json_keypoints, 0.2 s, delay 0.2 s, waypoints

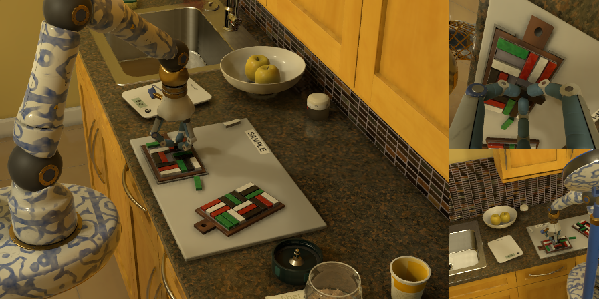R 414 163 45, 0 0 -100, 99 -10 0, 15, tips 0 -15 132, 13 7 133, -15 7 133. Base. Camera 12 -1372 1056, 27 79 -54, 94 -33 -1
{"arm": {"points": [414.6, 162.9, 164.9, 396.9, 164.4, 44.9, 431.6, 160.7, 44.9], "thumb": [0.0, -15.4, 132.1], "index": [13.2, 6.6, 132.9], "middle": [-14.6, 7.2, 133.0]}, "base": [0.0, 0.0, 0.000]}

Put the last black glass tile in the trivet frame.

{"arm": {"points": [407.9, 165.9, 161.7, 391.9, 165.6, 41.7, 423.4, 165.3, 41.6], "thumb": [0.0, -15.3, 132.0], "index": [10.2, 6.2, 131.1], "middle": [-11.3, 7.3, 131.6]}, "base": [0.1, -0.1, 0.000]}
